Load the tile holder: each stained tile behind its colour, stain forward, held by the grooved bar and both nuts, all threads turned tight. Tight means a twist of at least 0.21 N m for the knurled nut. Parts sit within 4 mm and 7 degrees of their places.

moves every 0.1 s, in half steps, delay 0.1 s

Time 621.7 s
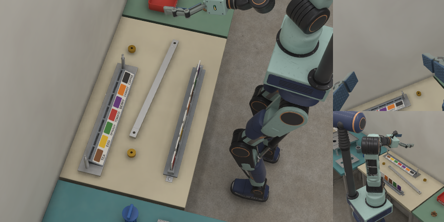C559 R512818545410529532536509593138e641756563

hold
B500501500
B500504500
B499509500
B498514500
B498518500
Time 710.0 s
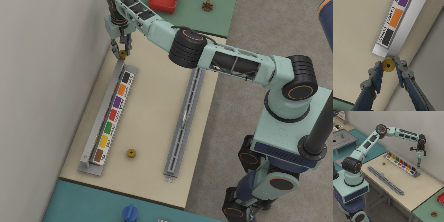C559 R469905556500600501406500465029e522814489

R499502498500602500500
R499502498500602500500
R498502497500602500500e494520490
R496502498500594500500
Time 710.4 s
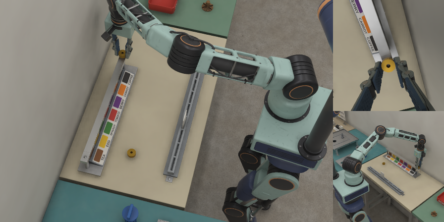C559 R469905556500600500408500540029e521817487

R497502499500560500500
R497502499500522500500
hold
hold
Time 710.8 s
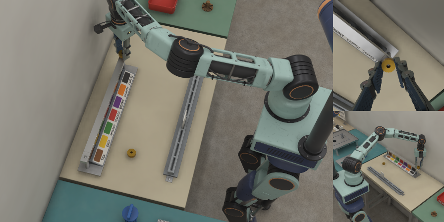C559 R469905556500600500435500576028e520820486

R497502499500498500510
hold
hold
hold
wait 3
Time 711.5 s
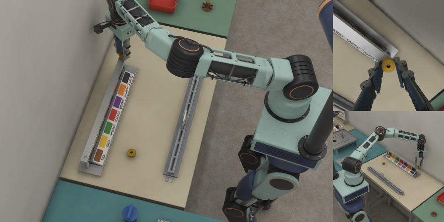C559 R469905555500600501435500576030e520820486

hold
R501500502500492500500
R500500500500458500500
R500500500500420500500e504488502
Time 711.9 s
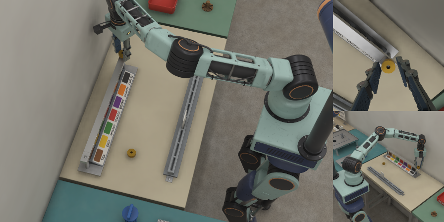C559 R469905555500600501433500575039e520820486

R502498499500402500500
R500498500500398500500e505486504
R500500500500398500500
R500500500500398500500
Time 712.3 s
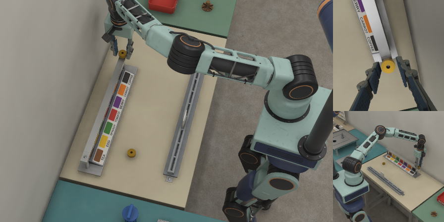C559 R469905556500600501401500517039e521817487

R501498502500396500500e505484509
R501500502499398498500
R499502498499398498500
R499500498500398500500e506482510
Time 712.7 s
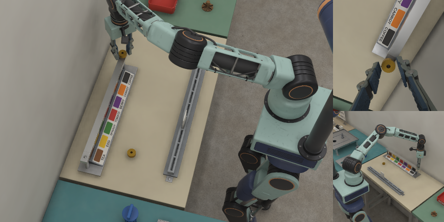C559 R469905556500600501417501444039e523813489

R500500500500398500500
R501500502500398500500
R500500500500398500500e505486513
R500498500500398500500
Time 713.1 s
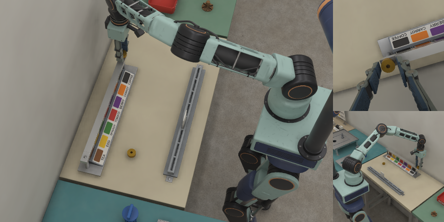C559 R469905555500600501480501402039e524809492

R502500499499398498500
R500500500499400498500e510484517
R500500500500400500500
R499500498500398500500e508486514
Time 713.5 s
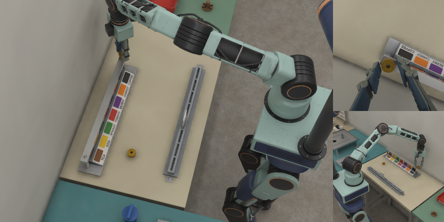C559 R469905556500600501553501415039e526806495

R500500500500398500500
R500500500500404500500
R500498500498440501500
hold
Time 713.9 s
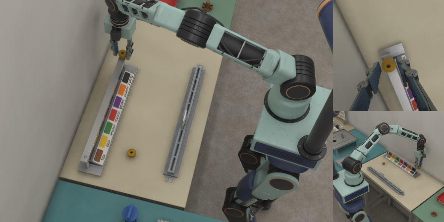C559 R469905555500600501597500474039e528802499

hold
hold
R500500500500500500462
hold
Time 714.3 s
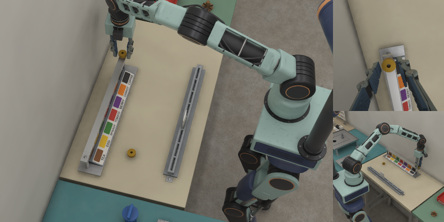C559 R469905555500600501599501483039e529802500

hold
hold
hold
hold
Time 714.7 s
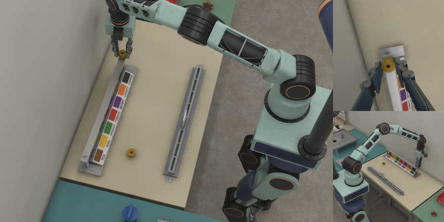C559 R469905555500600500599500483029e529802500

R500500500500524500500e494508490
R500500500500564500500
R500500500502592499500
R500500500502600499500
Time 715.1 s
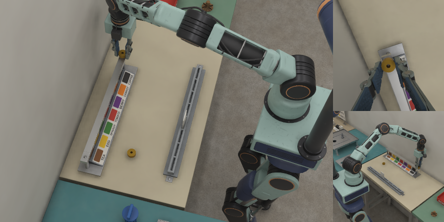C559 R469905555500600500593500462029e528803498

R500500500502602499500e488518479
R500500500500604500500
R500500500500602500500e489520481
R500500500500602500500
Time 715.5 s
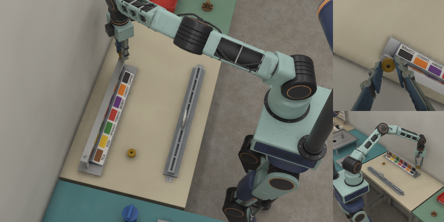C559 R469905556500600500540500409029e526806495

R500500500502602499500
R500500500502600499500e493518483
R502500499500602500500
R502498499500604500500e493518483
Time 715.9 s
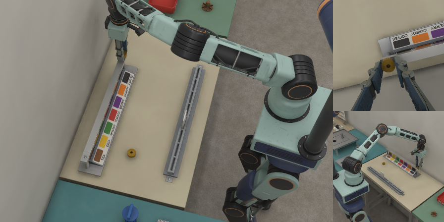C559 R469905556500600500466500406029e524810492

R501498497502604499500
R499498498502602499500
R499498498500600500500e495518487
R499498498500602500500
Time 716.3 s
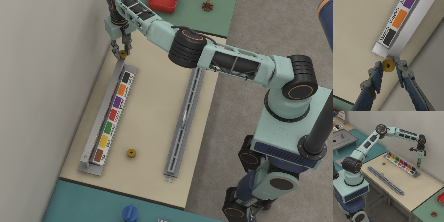C559 R469905556500600501410500456029e522814489

R499498498502602499500
R499498498500602500500e497516490
R499498498500600500500
R497498499500600500500
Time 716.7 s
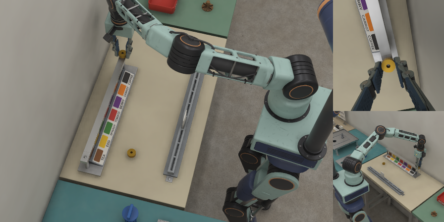C559 R469905556500600501405500531029e521818487

R497498499501580502500e496512493
R496498498501540502500
hold
hold
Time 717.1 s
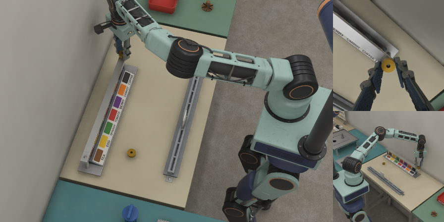C559 R469905556500600501435500576029e520820486

R497498499500498500510
hold
hold
hold
